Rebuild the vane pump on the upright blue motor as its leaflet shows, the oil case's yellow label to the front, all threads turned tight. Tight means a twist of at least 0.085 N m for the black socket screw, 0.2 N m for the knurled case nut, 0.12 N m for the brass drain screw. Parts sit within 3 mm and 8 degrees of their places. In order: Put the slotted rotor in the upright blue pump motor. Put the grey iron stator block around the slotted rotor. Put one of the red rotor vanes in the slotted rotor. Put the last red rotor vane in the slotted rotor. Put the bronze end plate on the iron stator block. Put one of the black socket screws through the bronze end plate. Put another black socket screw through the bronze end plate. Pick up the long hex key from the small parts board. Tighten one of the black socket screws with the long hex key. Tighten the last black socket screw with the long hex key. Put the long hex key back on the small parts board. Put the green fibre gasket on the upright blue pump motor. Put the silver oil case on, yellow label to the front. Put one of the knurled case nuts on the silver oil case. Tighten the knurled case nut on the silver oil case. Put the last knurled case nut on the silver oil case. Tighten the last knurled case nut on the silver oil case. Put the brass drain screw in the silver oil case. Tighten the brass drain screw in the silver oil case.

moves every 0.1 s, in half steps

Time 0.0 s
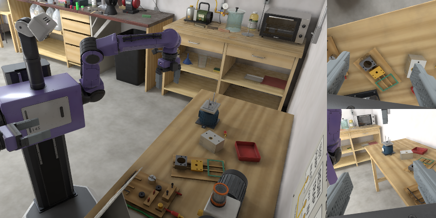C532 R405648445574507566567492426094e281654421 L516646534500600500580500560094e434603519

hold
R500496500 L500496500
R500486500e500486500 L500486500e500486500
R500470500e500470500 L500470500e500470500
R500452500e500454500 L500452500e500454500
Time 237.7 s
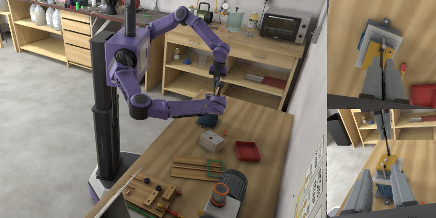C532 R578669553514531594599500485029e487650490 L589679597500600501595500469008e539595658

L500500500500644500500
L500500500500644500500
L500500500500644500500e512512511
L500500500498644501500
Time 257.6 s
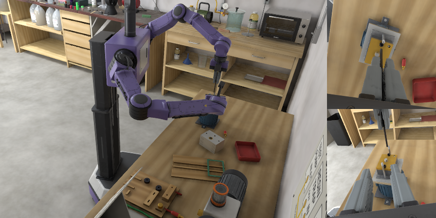C532 R578669553514531594599500485029e487650490 L589671597500600500597500475008e535591657

L498506501500376500500
L500506500500396500500
L501504502500434500500
L500502500500468500500
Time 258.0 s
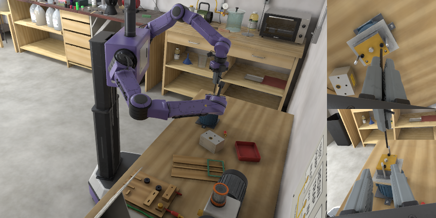C532 R578669553514531594599500485029e487650490 L589672597500600501592500539008e534590654

hold
hold
hold
L501506502
L501512502500498500500
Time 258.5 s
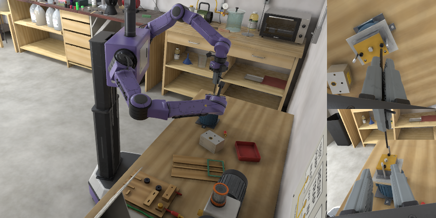C532 R578669553514531594599500485029e487650490 L589672597500600500591500542008e534590654

L501520502e499502493
L498522501e499502493
L498522501
L498520501
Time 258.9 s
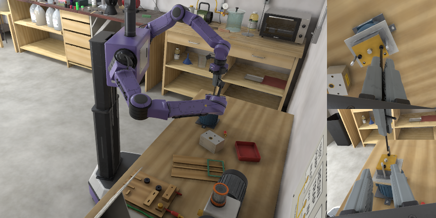C532 R578669553514531594599500485029e487650490 L589676597499600500590500543008e534591653

L500516500
L500514500
L500510500
L500510500
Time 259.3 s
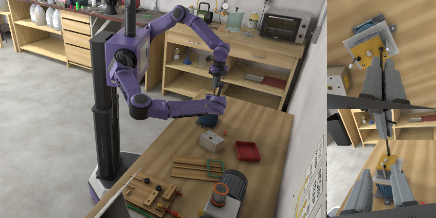C532 R578669553514531594599500485029e487650490 L589678597499600500590500543008e535592653

hold
hold
hold
hold
L498498501500532500500
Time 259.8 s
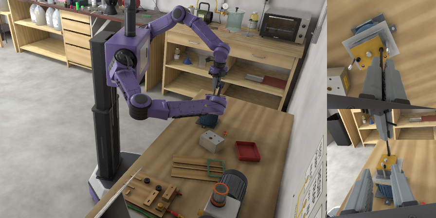C532 R578669553514531594599500485029e487650490 L589679597500600500590500543008e535592653

L498500501500566500500
L500500500500604500500
L500500500500626500500
L500500500498638501500
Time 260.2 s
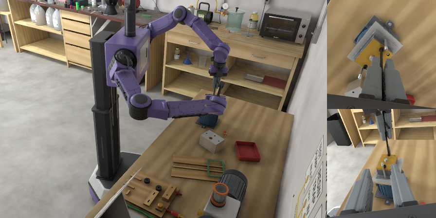C532 R578669553514531594599500485029e487650490 L589679597500600501600500493008e537593656

L500500500498642501500e515512521
L500500500498644501500
L500500500500644500500
L500500500500644500500
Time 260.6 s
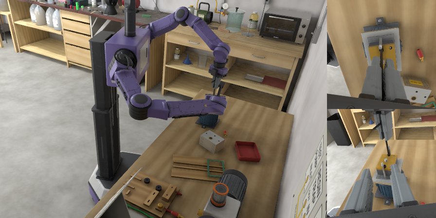C532 R578669553514531594599500485029e487650490 L589679597500600500560500420008e540596659

L500500500500644500500
L500500500498644501500e509512514
L500500500498644501500
L498500501498644501500
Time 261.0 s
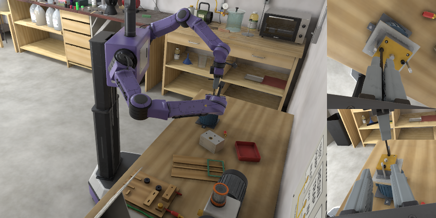C532 R578669553514531594599500485029e487650490 L589679597500600500477500403008e542598662

L498500501500644500500
L500500500500644500500
L500500500500644500500e508510509
L500500500498644501500
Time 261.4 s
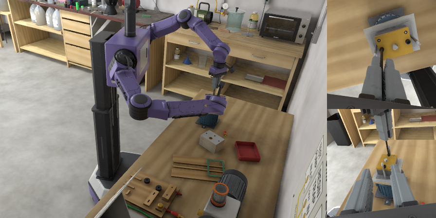C532 R578669553514531594599500485029e487650490 L589679597500600501417500445008e544601664

L500500500498646501500
L500500500498644501500
L500500500500644500500e505508503
L500500500500644500500
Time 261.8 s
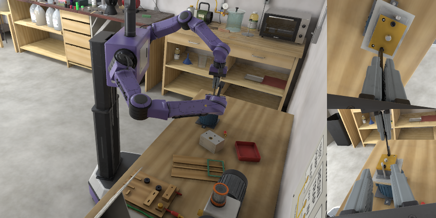C532 R578669553514531594599500485029e487650490 L589679597500600500408500538008e545602665

L500500500500646500500
L498500501500644500500
L498500501501642502500
L498500501501626502500
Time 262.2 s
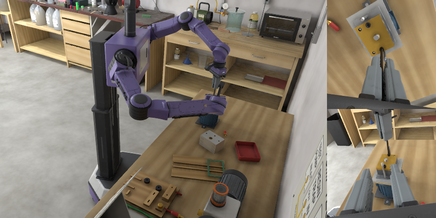C532 R578669553514531594599500485029e487650490 L589679597500600500460500592008e546604667

L500500500501604502500
L500494500498556501500e499496498
L500486500500508500500
L500478500500458500500
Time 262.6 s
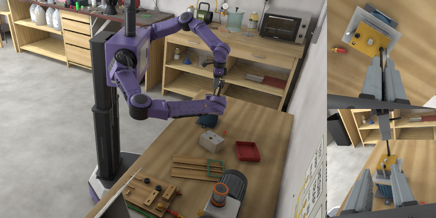C532 R578669553514531594599500485029e487650490 L589679597500600500512500599008e546604667

L498474501500426500500
L498474501500398500500
L500474500500382500500
L500474500500372500500
